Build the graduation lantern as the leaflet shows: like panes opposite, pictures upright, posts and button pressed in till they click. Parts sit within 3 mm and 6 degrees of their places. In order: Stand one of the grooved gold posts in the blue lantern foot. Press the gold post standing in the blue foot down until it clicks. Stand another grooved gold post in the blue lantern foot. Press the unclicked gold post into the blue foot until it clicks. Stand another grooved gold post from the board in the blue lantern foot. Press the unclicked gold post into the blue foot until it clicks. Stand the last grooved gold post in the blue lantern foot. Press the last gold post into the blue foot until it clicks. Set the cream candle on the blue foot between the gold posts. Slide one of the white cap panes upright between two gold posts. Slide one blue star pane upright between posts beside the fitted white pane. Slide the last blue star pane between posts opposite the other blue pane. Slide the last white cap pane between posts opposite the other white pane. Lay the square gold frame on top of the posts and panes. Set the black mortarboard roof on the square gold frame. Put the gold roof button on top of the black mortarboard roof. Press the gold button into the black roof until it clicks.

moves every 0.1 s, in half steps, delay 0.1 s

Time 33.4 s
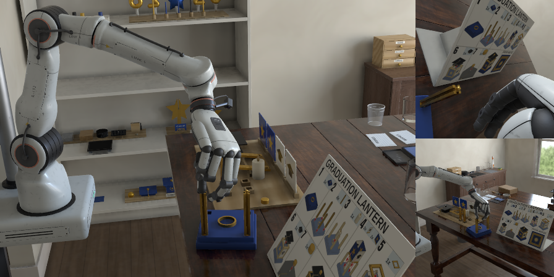C521 R495646549471594481562503421026t518544676i534591678m509591678r486557594l470555585e393552603

R500458510t510495501
R499468506t498500500
R498486501t493502499
Rt492503499
hold
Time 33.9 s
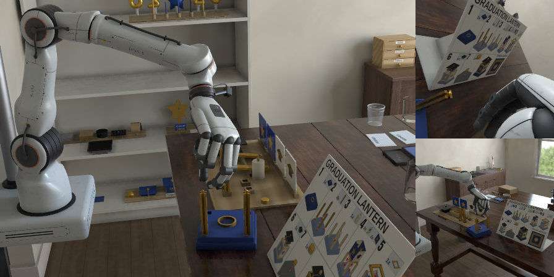C521 R496638550472594481562502421030t525540677i534591678m509591678r486557594l470555585e391552604

hold
R499498511
R498498530500498497500t499497500i500503500m500503500
R498498555500494487500
R499498575501490479500
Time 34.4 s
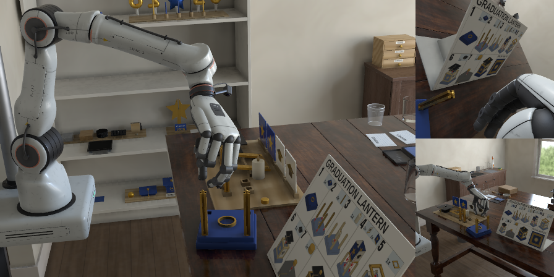C521 R496638555474595480562501422031t521540677i534593678m509593678r486557594l470555585e388551605

R498498587505488471500t500499500
R497500589506488469500
R498500594507488474500
R500500602506486482500
R504502604505486491500
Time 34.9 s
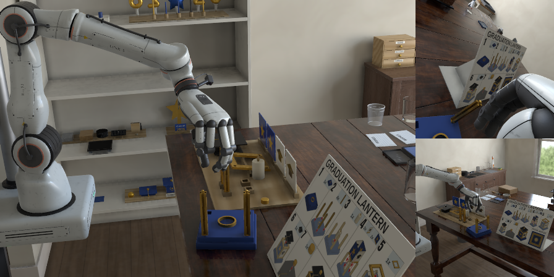C521 R498638580500598482570487429034t521539677i534594678m509594678r486557594l470555585e372549607

R508502606504486499500
R507502607504488502500
R508502609503488503500
R510502605497490513500
R513502602490494523500
